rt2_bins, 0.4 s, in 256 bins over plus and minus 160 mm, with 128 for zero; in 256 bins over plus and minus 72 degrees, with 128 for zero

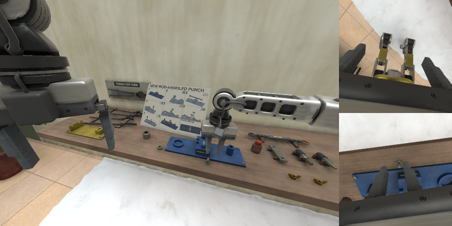R 385 -313 936, 0 0 -100, 51 86 0, 30. L 333 74 1109, 0 0 -100, 0 -100 0, 110. Base. Camera 126 -32 1255, 85 -32 -42, -35 -94 0

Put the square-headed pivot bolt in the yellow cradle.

0 151 116 92 128 128 108 185 128 128 128 128 128 128 0 128 128 128
